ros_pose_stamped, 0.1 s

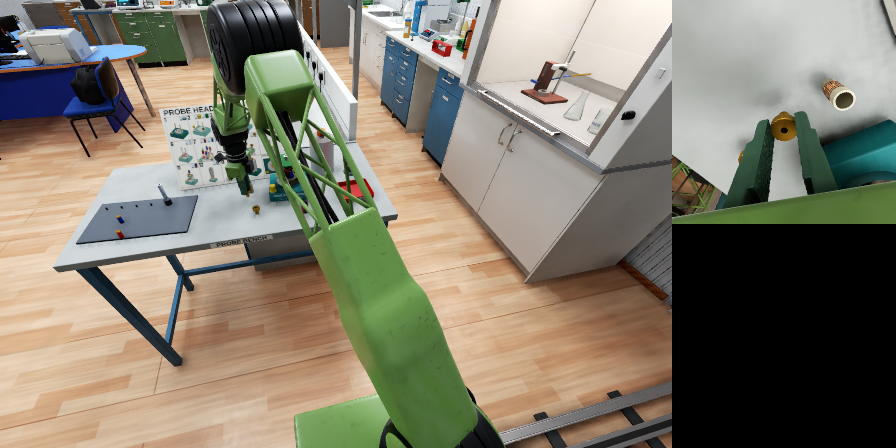R 911 308 44, 0 0 -100, 94 -34 0, 23. Base. Camera 21 176 679, 71 -16 -69, -22 -97 0
pose: {position: {x: 0.9112, y: 0.3081, z: 0.0443}, orientation: {x: -0.818, y: -0.576, z: 0.002, w: 0.000}}
gripper: {position: 0.0234}
base: {forward: 0.0000, left: 0.0000, turn_left: 0.000}

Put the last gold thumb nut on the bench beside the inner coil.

pose: {position: {x: 0.9108, y: 0.3096, z: 0.0346}, orientation: {x: -0.820, y: -0.573, z: 0.000, w: 0.000}}
gripper: {position: 0.0185}
base: {forward: 0.0000, left: 0.0001, turn_left: 0.000}
